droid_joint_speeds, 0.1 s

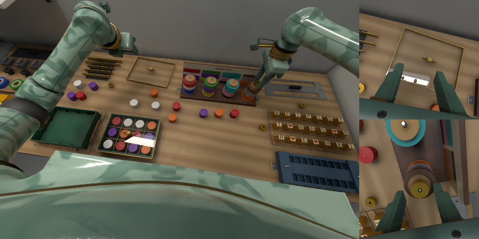R joints 80 39 -82 79 111 -103 161, 549 -254 127, 0 1 -100, 100 1 0, 42. L joints 43 39 -31 107 67 -104 -112, 575 273 181, 57 -1 -82, 0 -100 1, 47. Torso joints 353. Base. Camera 122 9 568, 43 6 -90, 14 -99 0

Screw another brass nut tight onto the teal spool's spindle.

[-0.04, 0.21, 0.19, 0.03, 0.07, -0.19, -1.35, 0.61, 0.00, 0.00, 0.00, 0.00, 0.00, 0.00, 0.00, 0.57, 0.000, 0.000, 0.000, 0.00]
